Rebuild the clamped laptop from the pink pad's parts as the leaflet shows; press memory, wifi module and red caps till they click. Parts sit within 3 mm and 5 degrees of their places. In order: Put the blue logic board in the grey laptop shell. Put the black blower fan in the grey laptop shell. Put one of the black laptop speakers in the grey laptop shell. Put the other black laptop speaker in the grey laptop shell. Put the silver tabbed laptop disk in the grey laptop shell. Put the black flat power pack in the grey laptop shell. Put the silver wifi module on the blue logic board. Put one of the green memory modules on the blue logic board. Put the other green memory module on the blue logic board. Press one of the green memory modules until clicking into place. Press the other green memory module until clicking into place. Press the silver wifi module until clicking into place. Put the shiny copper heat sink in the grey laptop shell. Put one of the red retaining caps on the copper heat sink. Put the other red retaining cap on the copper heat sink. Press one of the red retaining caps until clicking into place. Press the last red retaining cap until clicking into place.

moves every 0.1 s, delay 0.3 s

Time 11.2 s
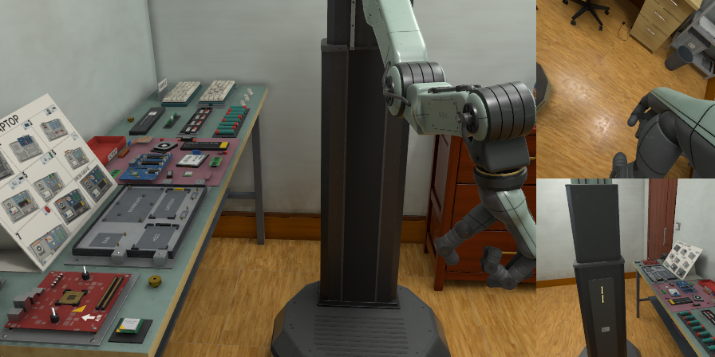C525 R572623422452588508586548486033t521520633i521593635m508552590r487549580e568573501

hold
hold
hold
hold
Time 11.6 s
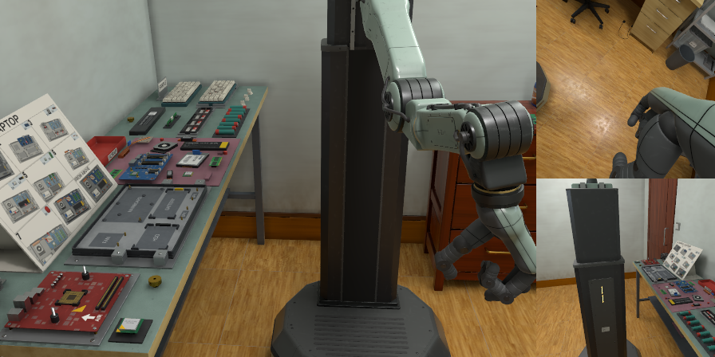C525 R572628422452588508586548486033t521520633i521593635m508552590r487549580e568579501

R492496500t501502495i501497495
R482492500t501506495i501494496
R468494500500501500500t501508497i501491498
R457499500t500510499i501490500
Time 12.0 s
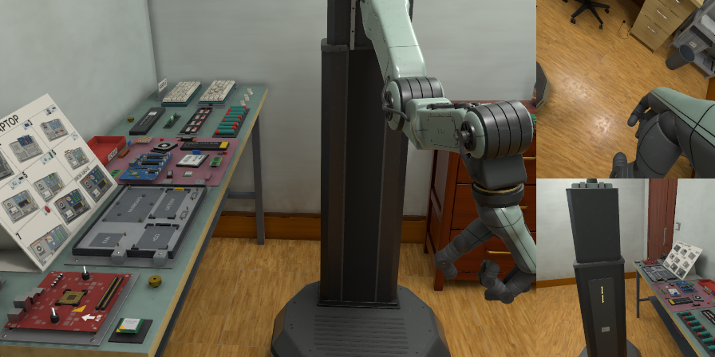C525 R572627422452588508586548486032t521521633i521592634m508552590r487549580e568579501

R447502501500502499500i501495500
R441502503500503499500i501495500
R439502506500504499500t501499500
R439501509500505499500t501500500
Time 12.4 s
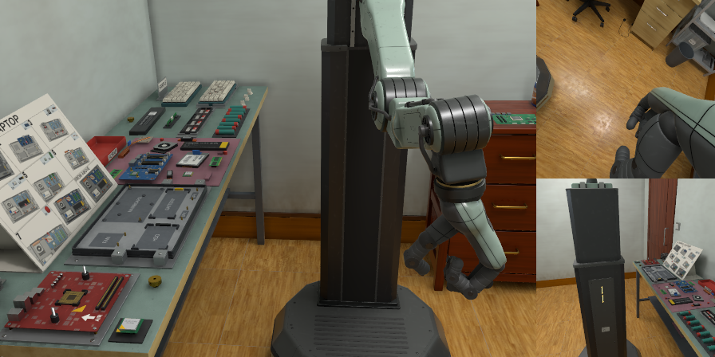C525 R557625422453588508586548485017t522531629i523581631m508552590r487549580e561579501

R439501511500505499500t500502500
R439502512499506498500t500499500i500498499
R440502515499506498500t500502499i500495498m500500498r500500499
R440502518500506499500t500501500i500499500m500501500r499500500
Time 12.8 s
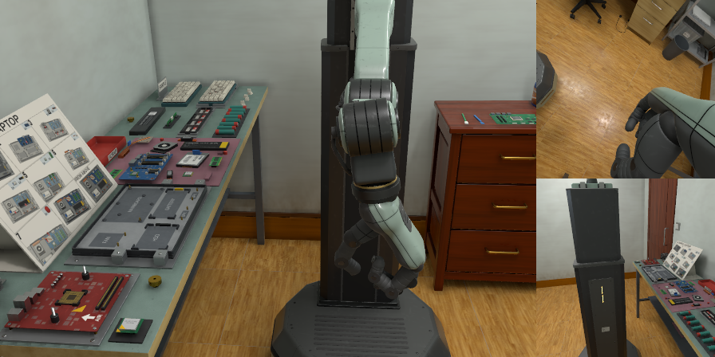C525 R533626425455589511586546480014t522532629i524578631m508552590r487549580e547579502

R441501520500507499500t500501500i500499500m500500501
R442501522499508498500t500501501i500502501m500500501r500500501
R444501524499508498500t500501500
R445502527499508498500
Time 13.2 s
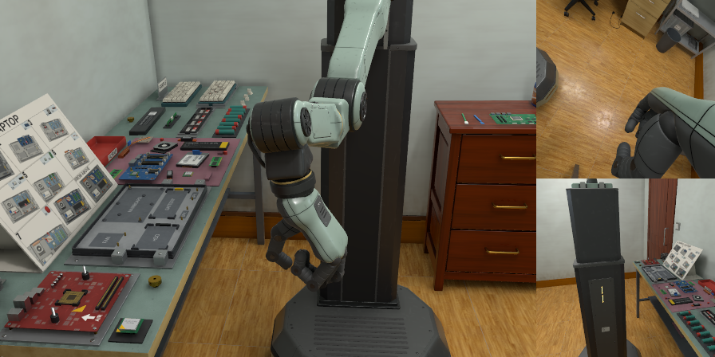C525 R503627433459590514585543470010t522534628i524575630m508553589r486549579e532579507

R446501529499508498500
R447502531499508498500
R448501533499509498500
R449502536499509498500
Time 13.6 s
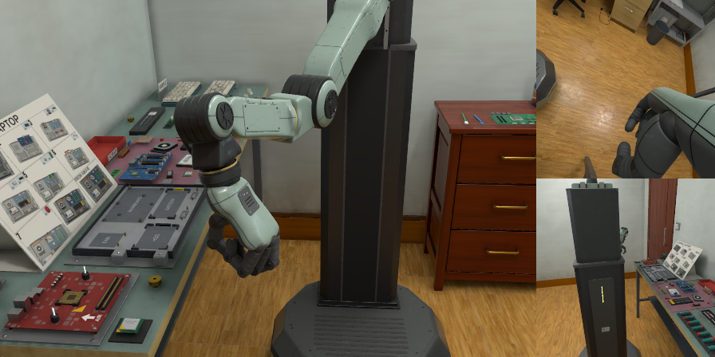C525 R482628443464592517583540461010t522535629i524577631m508552590r487549580e518579513

R451502538498509498500
R453502540498509498500
R455502542499510498500
R456501544499510498500
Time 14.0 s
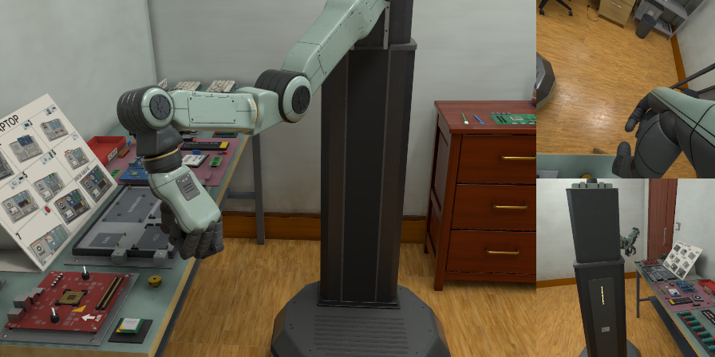C525 R459628459470593520578536449010t522535629i524577631m508552590r487549580e505578522

R458502546498510498500
R460502547498510498500
R463502549498510498500
R465502551498510498500
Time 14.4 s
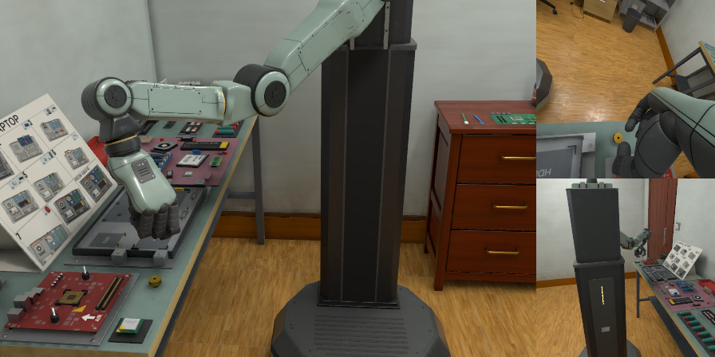C525 R437629480477595521570531436010t522535629i524577631m508552590r487549580e494578534

R468503553498510498500
R469502554498511498500
R471503555497511498500
R473503556497511499500
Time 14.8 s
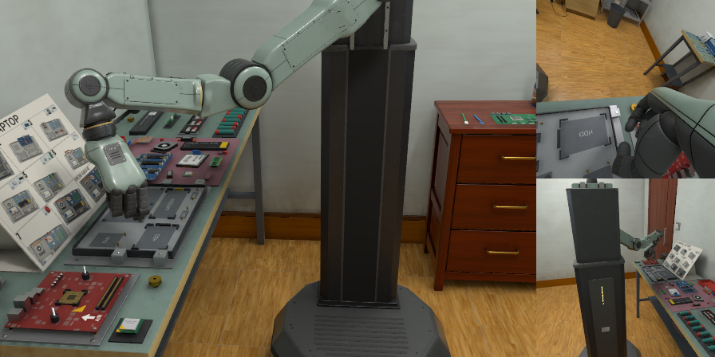C525 R422631502484597520560526424010t522535629i524577631m508552590r487549580e485578547

R477503557497511499500
R480503558497511499500
R482503560497512499500
R484503560497512499500
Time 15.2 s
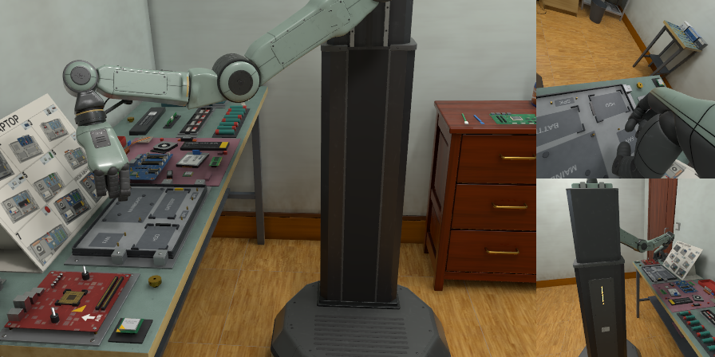C525 R410632527490598518547520414010t522535629i524577631m508552590r487549580e479578562

R487504561497511499500
R489504561497511499500
R492505561497512499500
R495505562497512499500
